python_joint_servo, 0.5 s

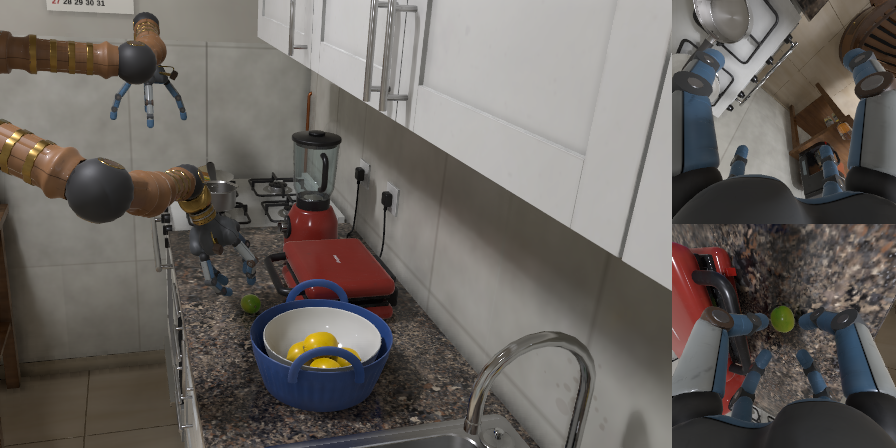R joints 34 73 -106 99 45 -70 -58, 752 -78 97, 42 0 -91, -64 70 -30, 66, tips 0 -43 179, 42 0 179, 0 43 179, -42 0 179. L joints -3 85 82 94 -86 -98 0, 578 667 343, 0 0 -100, 0 -100 0, 195, tips 0 110 179, 110 0 179, 0 -110 179, -110 0 179. Torso joints 536. Camera 512 -1567 831, 29 89 -36, 96 -29 7
right.servo_j([0.587, 1.271, -1.856, 1.731, 0.781, -1.223, -1.008])
right.gripper.move(0.066)
right.move_thumb(0.000, -0.043, 0.179)
right.move_index(0.042, 0.000, 0.179)
right.move_middle(0.000, 0.043, 0.179)
right.move_ring(-0.042, 0.000, 0.179)
left.servo_j([-0.055, 1.490, 1.432, 1.633, -1.495, -1.714, 0.004])
left.gripper.move(0.195)
left.move_thumb(0.000, 0.110, 0.179)
left.move_index(0.110, 0.000, 0.179)
left.move_middle(0.000, -0.110, 0.179)
left.move_ring(-0.110, 0.000, 0.179)
torso.move(0.536)

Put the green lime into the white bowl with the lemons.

right.servo_j([0.549, 1.217, -1.873, 1.597, 0.754, -1.144, -1.052])
right.gripper.move(0.067)
right.move_ring(-0.043, 0.000, 0.179)
